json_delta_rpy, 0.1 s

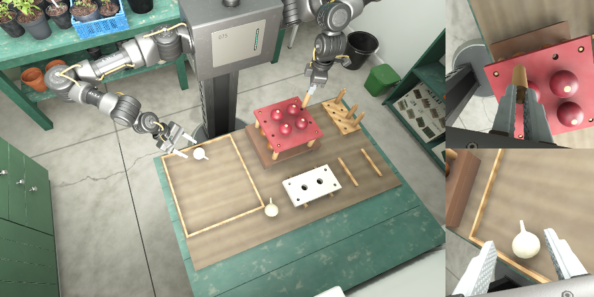R 385 -305 135, 29 58 -76, 54 -76 -37, 58. L 391 195 284, 0 0 -100, 87 -49 0, 10. Base. Camera 910 -359 1068, -45 17 -88, 36 93 0

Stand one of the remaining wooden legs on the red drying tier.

{"left": {"grip": 0.00}}
